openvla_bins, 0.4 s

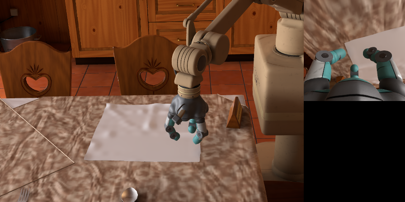R 101 88 1408, 2 89 45, -62 -34 70, 47, tips 0 -34 120, 29 17 120, -29 17 120. Camera 1603, -5 -88 -47

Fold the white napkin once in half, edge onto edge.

137 130 128 131 130 125 90 128 128 128 128 128 128 128 128 128
